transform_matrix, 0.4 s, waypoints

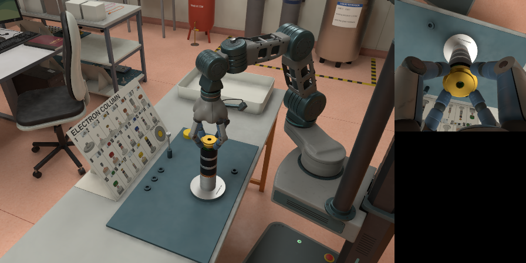R 364 259 242, 0 0 -100, 28 96 0, 51, tips 0 -35 157, 35 0 157, 0 35 157, -35 0 157. Camera -106 949 890, 48 -64 -59, -80 -60 0
matrix: -0.959 0.283 -0.001 0.364 0.283 0.959 -0.003 0.259 0.000 -0.003 -1.000 0.242; gripper: 0.051; thumb: 0.000 -0.035 0.157; index: 0.035 0.000 0.157; middle: 0.000 0.035 0.157; ring: -0.035 0.000 0.157

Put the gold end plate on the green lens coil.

matrix: -0.960 0.282 0.000 0.364 0.282 0.960 0.000 0.259 0.000 0.000 -1.000 0.237; gripper: 0.036; thumb: 0.000 -0.024 0.153; index: 0.018 0.000 0.151; middle: 0.000 0.017 0.150; ring: -0.016 0.000 0.150
